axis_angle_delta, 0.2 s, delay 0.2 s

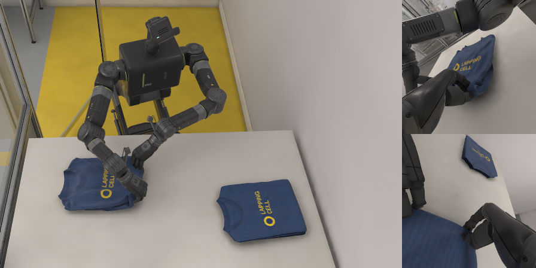R 655 -280 856, -7 -8 -99, 61 79 -11, 3, tips 16 29 124, 22 47 125, 7 47 125, -13 47 122, -28 49 109. L 497 -216 856, 2 -10 -100, -18 98 -10, 1, tips 14 -47 124, 21 -64 125, 4 -63 125, -13 -57 122, -28 -59 109. Base. Camera 1646 -548 2465, -57 31 -76, 40 91 8

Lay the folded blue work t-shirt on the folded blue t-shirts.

right position: 1.0 1.4 1.0; rotation: 0.05 0.06 -1.00 1.0; gripper: 0.0; thumb: 0.3 3.5 -1.5; index: -0.4 -1.8 -0.9; middle: -0.2 -0.9 -0.5; ring: 0.0 0.0 0.0; little: 0.0 0.1 0.0
left position: 1.1 1.5 0.9; rotation: 0.18 0.97 -0.18 0.1; gripper: 0.0; thumb: 0.5 -3.2 -1.7; index: -0.1 1.9 -0.7; middle: 0.0 1.1 -0.4; ring: 0.0 -0.1 0.0; little: 0.0 -0.1 0.0
base: 0.0 0.0 0.0
